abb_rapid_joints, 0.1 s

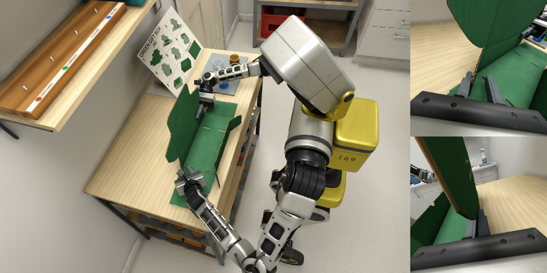R joints 49 36 -59 58 142 -71 -99, 522 -120 928, 2 98 -21, 100 -3 -1, 3. L joints 13 46 -31 107 71 -34 -30, 485 144 897, 58 -67 -47, -76 -65 -2, 31. Torso joints 449. Base. Camera 120 565 1892, 28 -50 -82, -94 -31 -13
T_ROB_R: MoveAbsJ [48.9,36.1,-58.5,58.0,142.1,-70.5,-99.3], vmax, fine, tool0;
T_ROB_R: g_MoveTo 2.8;
T_ROB_L: MoveAbsJ [13.3,45.8,-30.7,106.8,71.2,-34.3,-30.3], vmax, fine, tool0;
T_ROB_L: g_MoveTo 30.6;
Set_torso [448.8];
Set_base [0.0,0.0,0.0];

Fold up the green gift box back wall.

T_ROB_R: MoveAbsJ [48.6,36.1,-58.4,58.2,142.1,-70.0,-99.8], vmax, fine, tool0;
T_ROB_R: g_MoveTo 0.0;
T_ROB_L: MoveAbsJ [13.8,45.9,-31.0,106.7,71.1,-34.9,-30.5], vmax, fine, tool0;
T_ROB_L: g_MoveTo 30.1;
Set_base [0.0,0.1,0.0];
